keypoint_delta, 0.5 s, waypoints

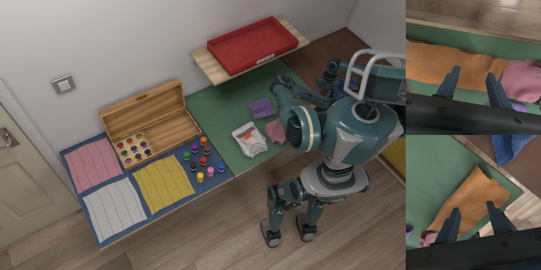R 705 1473 1215, -6 96 -26, 98 0 -21, 46. L 627 1487 1054, -13 96 26, -90 -1 -44, 46. Base. Camera 1570, 2 84 54, 100 -2 0

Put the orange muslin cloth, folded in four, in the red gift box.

R455503503518497470521498511 L525503507495497512495496512 B500500500
